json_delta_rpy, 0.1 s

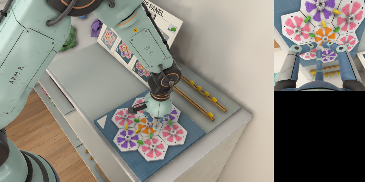R 432 -56 76, 0 8 -100, 66 75 6, 18, tips 0 -17 146, 15 9 146, -15 8 146. Base. Camera 74 -425 776, 41 54 -73, 79 -61 -1

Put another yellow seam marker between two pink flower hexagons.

{"arm": {"position": {"x": 18.6, "y": -7.1, "z": -0.1}, "rotation": {"roll": -0.2, "pitch": -0.3, "yaw": 6.5}}}
